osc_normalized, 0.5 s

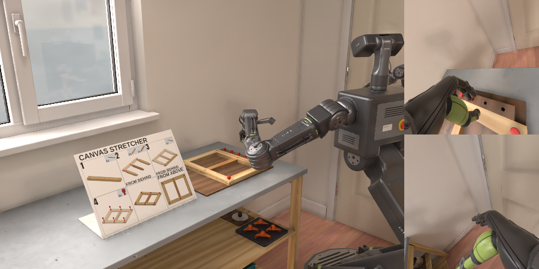R 418 -353 289, 35 71 -61, 80 -57 -21, 96, tips 15 -12 123, 21 106 124, 4 106 125, -13 107 122, -28 104 102. L 449 317 77, -1 0 -100, -88 48 1, 27, tips 15 -26 124, 24 -68 125, 6 -68 125, -10 -40 66, -22 -39 59. Base. Camera -1042 1278 712, 86 -41 -30, -43 -90 -2

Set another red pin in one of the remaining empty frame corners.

[0.003, -0.002, -0.002, 0.000, 0.000, 0.000, -1.00, 0.000, 0.000, 0.000, 0.000, 0.000, 0.000, 0.000, 0.000, 0.000, 0.000, 0.000, 0.000, 0.000, 0.000, 0.000, 0.246, 0.010, -0.060, -0.004, -0.006, 0.000, 0.45, 0.000, 0.000, 0.000, 0.000, 0.000, 0.000, 0.000, 0.000, 0.000, 0.000, 0.000, 0.000, 0.000, 0.000, 0.000, 0.000, 0.000, 0.000]
